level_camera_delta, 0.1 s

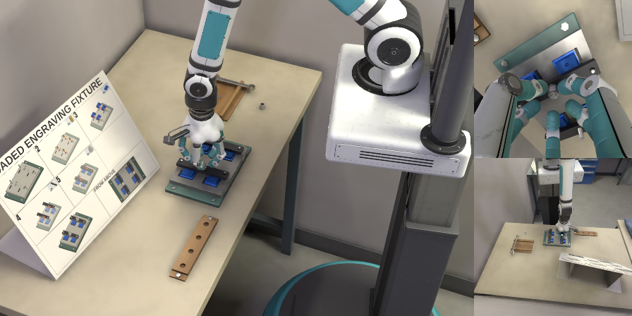R -73 1283 1314, 0 100 1, 26 -1 97, 32, tips 0 -25 146, 23 -8 147, 15 19 147, -14 19 147, -23 -7 147. Base. Camera 1364, 1 70 72, 100 -1 0

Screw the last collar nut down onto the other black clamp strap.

R512484524500488500501t500501500i500500500m500500500r500500500l501501500 B500500500
